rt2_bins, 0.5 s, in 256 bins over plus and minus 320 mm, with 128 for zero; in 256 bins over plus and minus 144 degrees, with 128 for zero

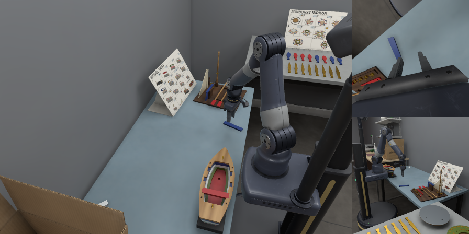R 264 -297 863, 0 1 -100, 34 94 1, 42. Base. Camera 237 832 1788, 23 -74 -64, -97 -26 -4

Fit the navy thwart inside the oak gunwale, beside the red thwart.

0 122 105 103 128 128 126 158 128 128 128
